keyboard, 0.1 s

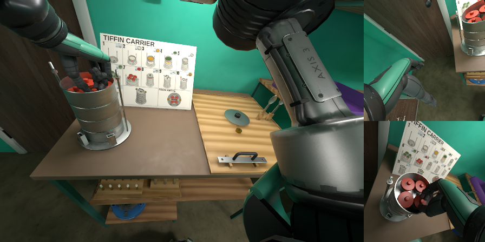R -210 194 317, 0 100 -1, 36 1 93, 16, tips 15 31 125, 23 62 125, 6 62 125, -10 40 66, -21 39 60. L -399 149 60, 0 100 0, 56 0 -83, 96, tips 15 12 123, 21 -106 124, 4 -106 125, -13 -107 122, -28 -104 102. Base. Head -35 29. Camera 395, 10 65 75, 99 -14 0

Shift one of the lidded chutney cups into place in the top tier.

R> x10
